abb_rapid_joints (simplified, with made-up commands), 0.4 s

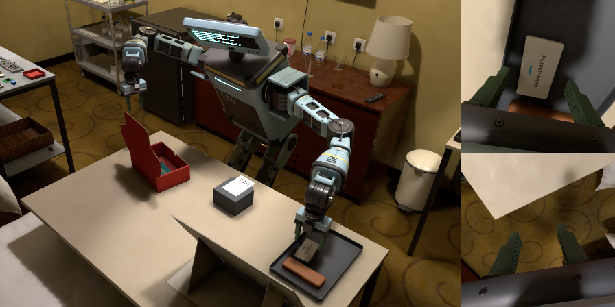R joints 144 62 -112 114 -78 86 -35, 456 -318 182, 1 0 -100, 100 -10 1, 50. L joints 109 83 -93 65 94 -79 -5, 415 701 55, 1 -1 -100, -23 97 -1, 77. Torso joints 398. Base. Camera 1335 1268 1109, -57 -60 -56, -74 67 3
T_ROB_R: MoveAbsJ [144.5,61.7,-112.2,113.9,-78.2,86.5,-35.0], v10, fine, tool0;
T_ROB_R: g_MoveTo 49.7;
T_ROB_L: MoveAbsJ [109.3,82.7,-93.2,64.7,94.4,-79.0,-5.3], v10, fine, tool0;
T_ROB_L: g_MoveTo 77.2;
Set_torso [397.8];
Set_base [0.0,0.0,0.0];

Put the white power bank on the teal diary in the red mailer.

T_ROB_L: MoveAbsJ [106.6,81.5,-93.8,63.0,95.8,-75.9,-6.0], v60, fine, tool0;
T_ROB_L: g_MoveTo 69.2;
Set_base [0.2,0.0,0.0];
